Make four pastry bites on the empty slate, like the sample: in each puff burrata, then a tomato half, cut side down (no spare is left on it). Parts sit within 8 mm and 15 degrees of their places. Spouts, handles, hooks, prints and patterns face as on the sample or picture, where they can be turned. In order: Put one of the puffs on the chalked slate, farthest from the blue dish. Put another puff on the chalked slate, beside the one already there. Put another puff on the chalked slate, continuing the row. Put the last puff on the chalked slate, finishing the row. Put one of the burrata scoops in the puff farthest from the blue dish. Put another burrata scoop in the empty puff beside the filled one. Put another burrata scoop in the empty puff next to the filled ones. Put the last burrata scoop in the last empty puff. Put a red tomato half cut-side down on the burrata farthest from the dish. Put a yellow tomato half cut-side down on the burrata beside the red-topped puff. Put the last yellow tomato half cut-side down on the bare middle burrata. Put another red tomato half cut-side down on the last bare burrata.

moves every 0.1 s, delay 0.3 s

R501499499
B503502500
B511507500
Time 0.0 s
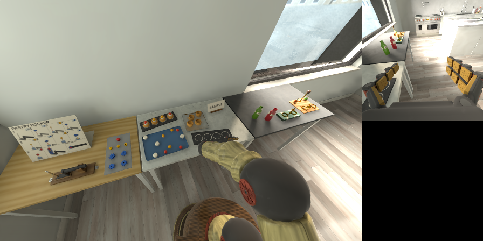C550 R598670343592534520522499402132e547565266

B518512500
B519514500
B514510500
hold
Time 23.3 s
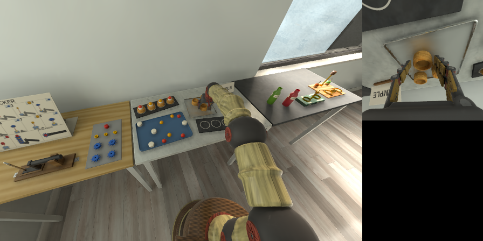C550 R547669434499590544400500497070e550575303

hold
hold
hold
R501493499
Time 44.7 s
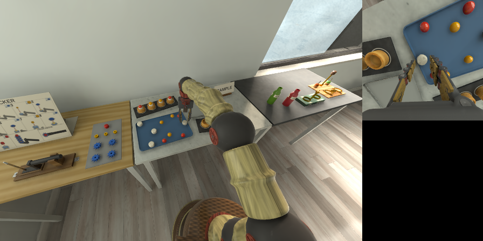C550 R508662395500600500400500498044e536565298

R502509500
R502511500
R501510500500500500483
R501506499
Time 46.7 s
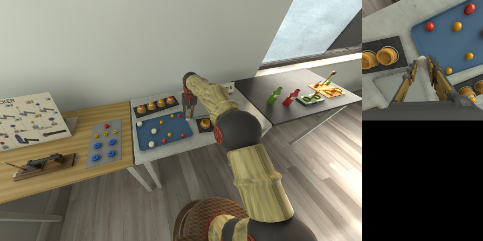C550 R515654396500600500400500499029e538562296

R553498503500503499500
R553499502500503500500
R553499502500503500500
R553498503501503499500
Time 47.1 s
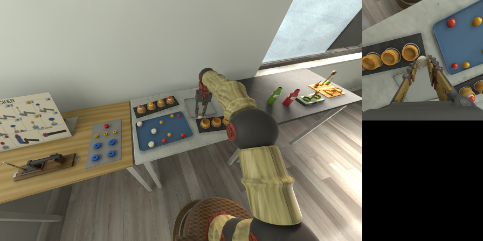C550 R537651398500600500400500503029e546560296

R553498503501503499500
R553498503500503499500
R553498503500503499500
R553499503500503499500
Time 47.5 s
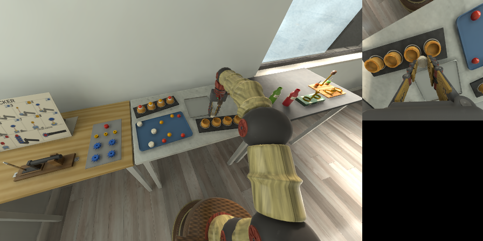C550 R559652400499600500400499507029e553560297

R553499502500503499500
R553499503
R552500503501502500500
R546503502
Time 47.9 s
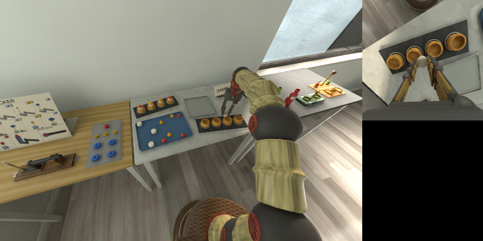C550 R581652402499600500401499512029e562561300

R538505501500502499500
R524506500
R512506500
hold
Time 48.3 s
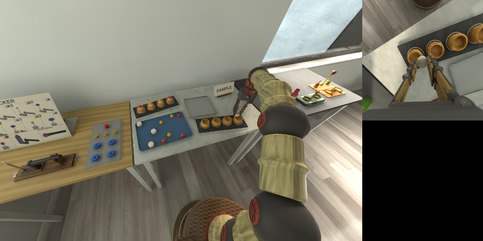C550 R602653403499600500401499514029e571564304

R500499499
hold
hold
hold
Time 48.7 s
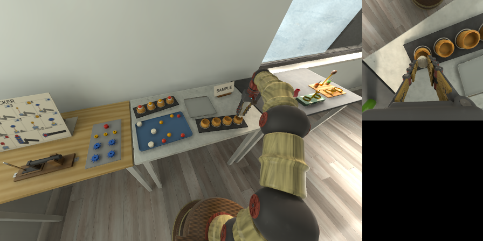C550 R607655404500600500401500515029e574566306

hold
R499499499
R498498499
hold
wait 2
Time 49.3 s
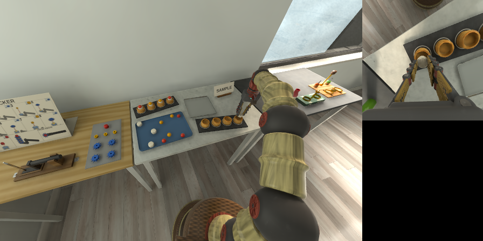C550 R607656404500600500401500515029e574566306

R500502497
R500505495
R500510495
R500512496
R500512497
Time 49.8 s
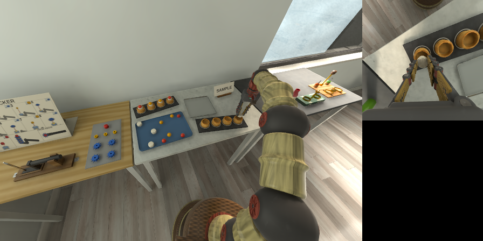C550 R606656404500600500401500515029e573566306

R500507498500500500509
R500503498
hold
R500499499
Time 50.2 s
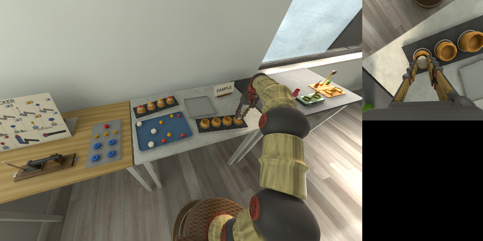C550 R606661402500600500401500515029e574567306

Re500514501
Re500513501
hold
hold
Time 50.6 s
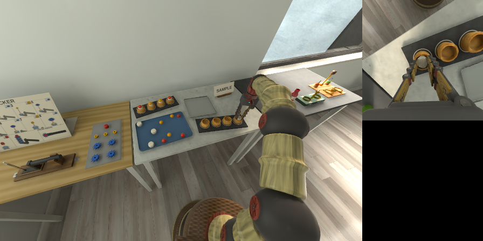C550 R607662402500600500401500515031e574568306

hold
hold
R499493499
R497486498500500500505
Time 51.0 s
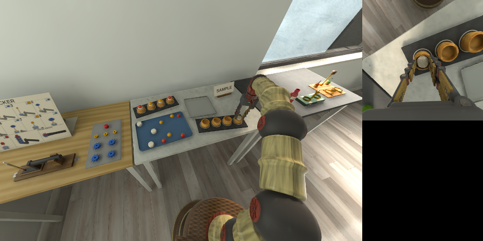C550 R607662402500600500401500515038e574570305

R488479497
R475478494500499500500
R460483492500498500500
R450491490500498500500
R446496490500497500500
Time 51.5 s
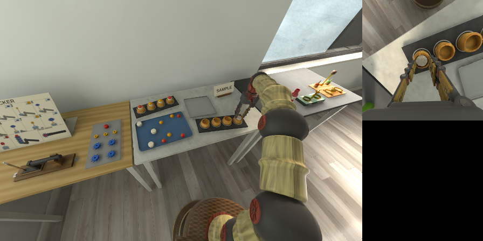C550 R604658402500600500401500515039e572567304

R445498490500497500500
R445498490500497501500
R446498489500497501500
R447498489500496501500
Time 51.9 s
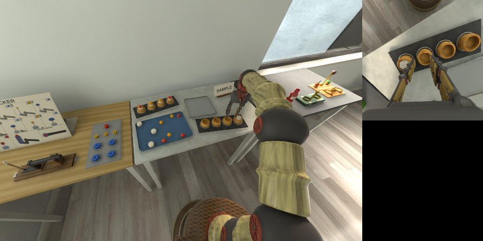C550 R585654398501600500401500512043e564561298

R447498489500496501500
R446499489499496501500
R446499489499496501500
R447499489500495501500
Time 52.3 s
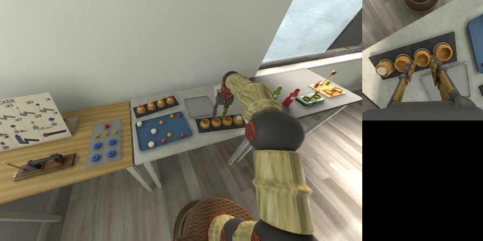C550 R562653394501600501400501507043e555558292

R447498489500495501500
R447498489500496501500
R447499489500496501500
R447499489500496501500
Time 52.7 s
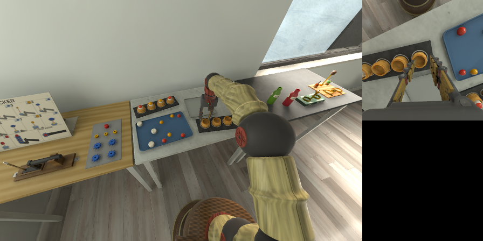C550 R539654390501600500400501501043e548556289

R447498490500496501500
R447498490500496501500
R447498489500495501500
R447498489500496501500
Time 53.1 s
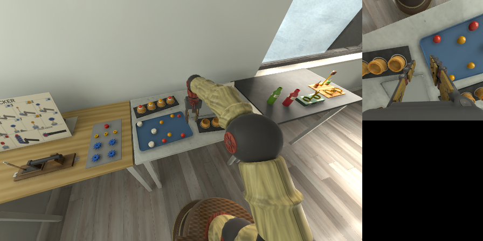C550 R516654385501600501400501494043e540555287

R447498489499496501500
R447498489499496501500
R447499490500497501500
R448502489500497501500
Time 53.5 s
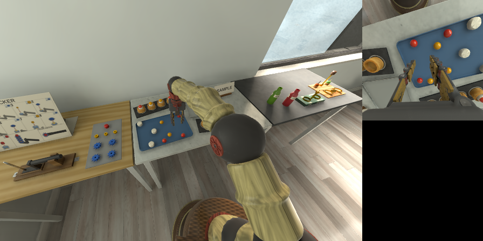C550 R493654381501600501401501488043e532556287

R449505489500497501500
R457512490500498501500
R467517493
R482516496500499502500
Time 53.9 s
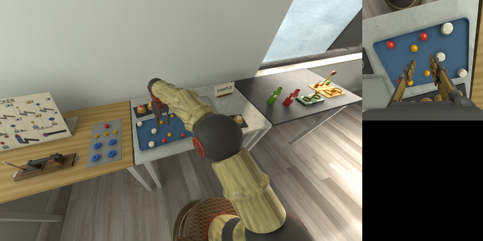C550 R470654377501600500401501483043e522558290

R493512498
R500505498
hold
R501498499501500500500
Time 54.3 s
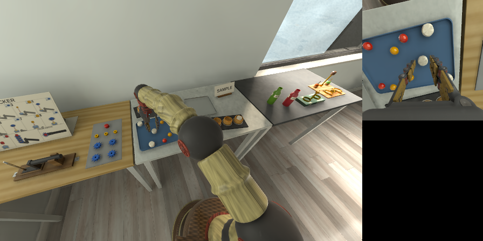C550 R456661374501600500402501481043e515563292

hold
hold
hold
hold
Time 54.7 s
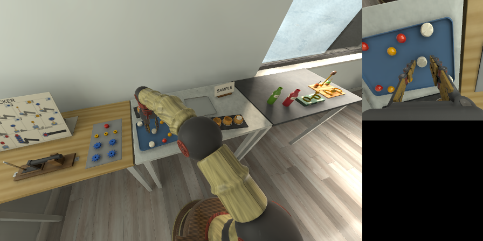C550 R455663373500600500402500481043e515563292

R502497499
hold
hold
R501498499
hold
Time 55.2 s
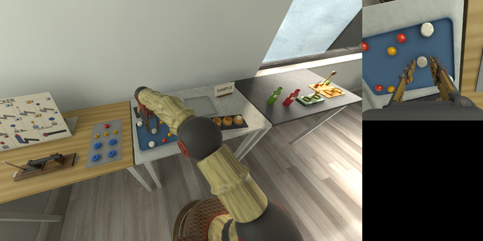C550 R455663374500600500402500481043e515563292

hold
R502503502
R502508505
R501511504
R501509502
R501504499
R501500499
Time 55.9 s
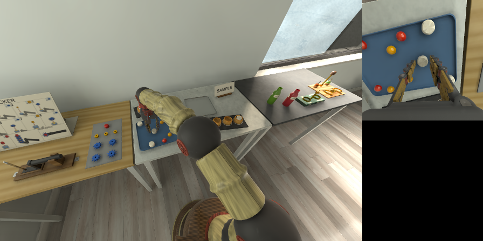C550 R455665375500600500402500481043e514564293

hold
R501498499500500500484
R501498499
R501499499
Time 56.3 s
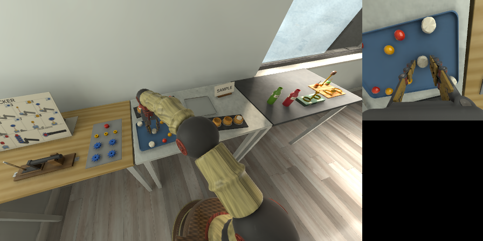C550 R455668376500600500402500481043e514565294

hold
hold
hold
hold
hold
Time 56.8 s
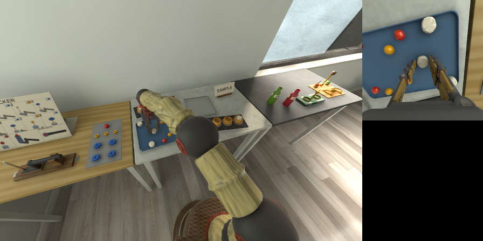C550 R455668376500600500402500481039e514566294

hold
hold
R501493499
R502486499
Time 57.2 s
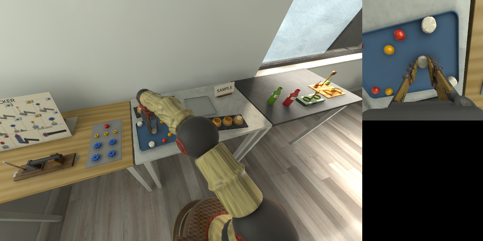C550 R455668376500600500402500481029e514566294

R504474499
R510466500
R523465503500501500500
R538471506500502500500
R547480508500502500500
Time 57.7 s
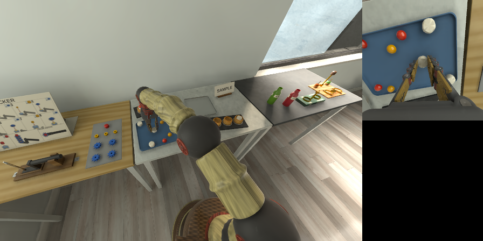C550 R456663376500600500402500481029e515564293

R551491508499502500500
R552497508500503500500
R553498509500503499500
R553498508500503499500
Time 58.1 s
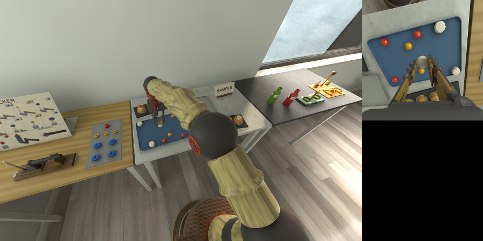C550 R470651379500600501402500483029e523557290

R553499509500503499500
R553499509500503500500
R553498509500503500500
R553498508500503499500
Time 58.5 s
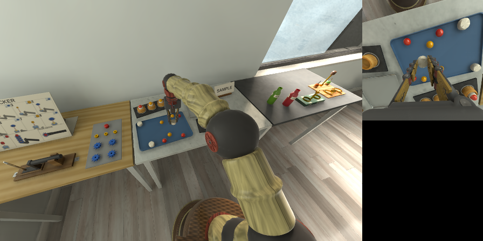C550 R492651383499600500401499487029e532554289

R552498508501503499500
R552498508501503499500
R553498508500503499500
R553498509500503499500
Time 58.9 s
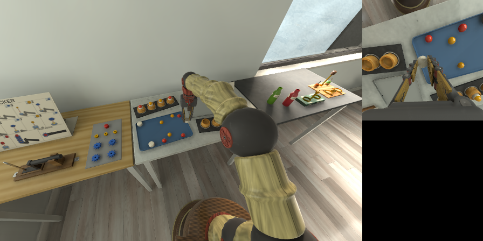C550 R514651387499600499400499491029e540553290

R553499509500503499500
R553499509500503499500
R553498508500503499500
R553498508501503499500
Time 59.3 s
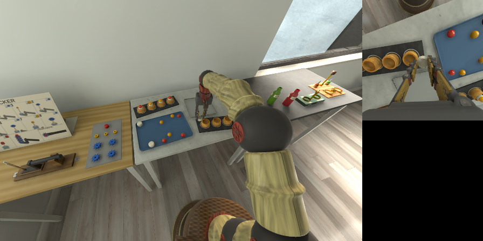C550 R536651391499600500400499496029e547553291

R552498508501503499500
R552500508
R551501509500502500500
R546503508500502500500
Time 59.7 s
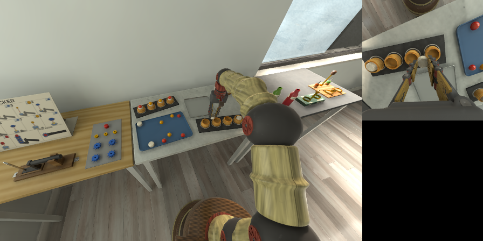C550 R558651396499600500400499500029e554554295

R539505506
R525506503
R512506500
R504504499
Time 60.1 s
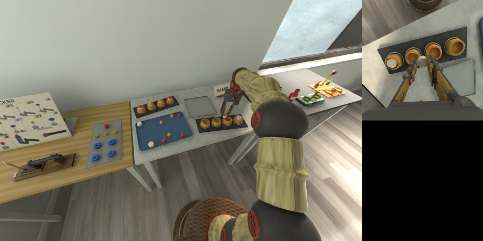C550 R579652400499600499400499503029e562557300

Re499512502
hold
Re499508502
hold
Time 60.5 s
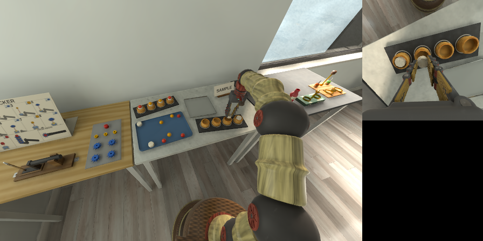C550 R586655401499600500400499504029e565559302

hold
hold
hold
hold
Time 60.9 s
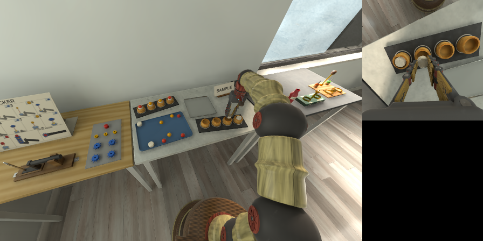C550 R586655401500600500400500504029e565561302

R499499499
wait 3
R501500496
R501504494
R501509494500501500500
R500513495
